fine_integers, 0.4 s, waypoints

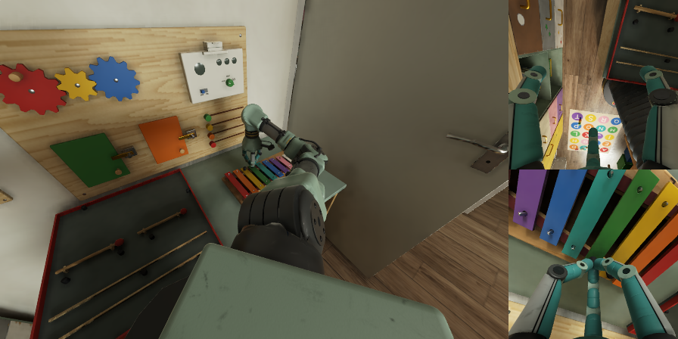R 223 -689 75, 0 0 -100, 64 77 0, 2, tips 0 -9 147, 8 5 147, -7 4 147. L 577 117 291, 0 0 -100, 0 -100 0, 142, tips 0 82 147, 71 -41 147, -71 -41 147. Base. Head -75 41. Camera 47 -84 592, 20 -72 -66, -96 -27 0
22268,-68855,7506,10610,29554,-5,213,0,-914,14683,820,468,14723,-737,446,14698,57741,11686,29073,-31397,-7,20,14210,0,8200,14657,7109,-4105,14653,-7109,-4104,14653,0,0,0,-13013,7232

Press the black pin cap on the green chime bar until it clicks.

22233,-68675,5706,10627,29548,4,0,0,-280,14408,3,35,14255,19,17,14226,57703,11802,29081,-31396,-7,34,14210,0,8201,14656,7109,-4105,14653,-7109,-4104,14653,5,5,-1,-12989,7236
